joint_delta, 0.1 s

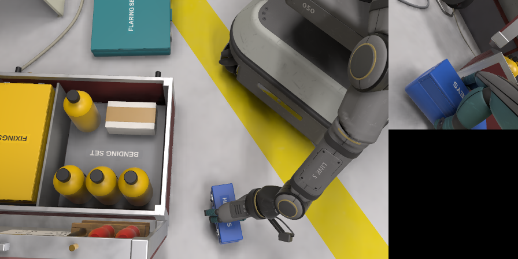R joints -37 104 -21 52 -47 33 118, 525 81 46, -3 -21 -98, 80 -59 10, 45, tips 13 8 105, 18 67 105, 3 66 105. Torso joints 51. Camera 697 149 1047, -26 -25 -93, -69 73 0

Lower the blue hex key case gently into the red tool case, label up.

R427389438712459386562486t501524496i500490499m500490498
